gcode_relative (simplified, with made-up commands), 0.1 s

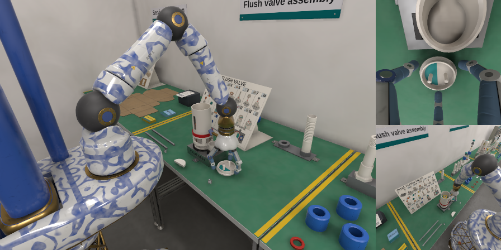R 464 -83 26, -1 -1 -100, 85 -53 0, 89, tips 0 -52 147, 46 26 146, -45 26 146. Base. Camera -74 -606 593, 51 73 -45, 79 -60 -8

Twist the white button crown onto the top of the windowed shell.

G91 G1 X0.0 Y0.0 Z0.0 A0.0 B0.0 C0.0 S87.6
M100 (thumb) 0.0 2.0 -0.1
M100 (index) -1.4 -0.7 0.0
M100 (middle) 1.6 -1.2 -0.1
